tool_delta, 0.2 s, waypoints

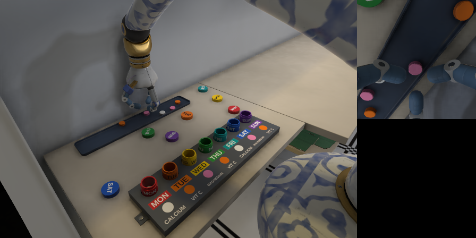R -127 363 618, -4 100 6, -69 -8 72, 28, tips 0 -22 132, 19 11 132, -19 11 132. Base. Camera 395, -3 56 83, 100 5 0

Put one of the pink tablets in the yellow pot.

R500499514500500500499t500500500i500500500m500500500 B500500500
